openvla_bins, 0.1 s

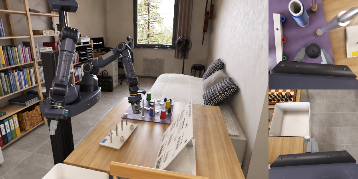R -419 220 971, -9 97 -24, -98 -5 16, 0. L 19 160 1450, 14 97 21, -59 25 -77, 56. Base. Camera 1465, 0 -95 -31

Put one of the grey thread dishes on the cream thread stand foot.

128 128 128 128 128 128 1 122 124 112 128 128 128 104 128 128 128
